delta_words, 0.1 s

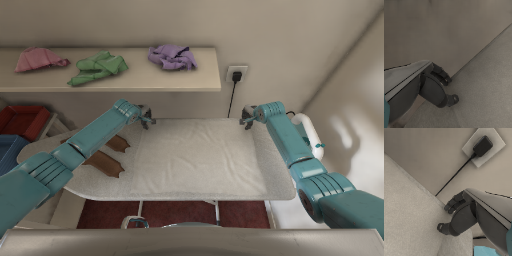R 247 625 476, 0 100 0, 1 0 100, 37, tips 15 20 124, 21 73 125, 4 73 125. L -205 626 479, 0 100 0, -1 0 -100, 36, tips 15 -21 124, 21 -73 125, 4 -73 125. Base. Head 0 54. Camera 1527, 0 81 58, 100 0 0

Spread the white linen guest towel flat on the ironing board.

R right 1 down 5 near 3 tipleft 1 open 1t500500500i500500500m500500500 L right 2 down 4 near 1 tipaway 0 open 1t500500500i500500500m500501500
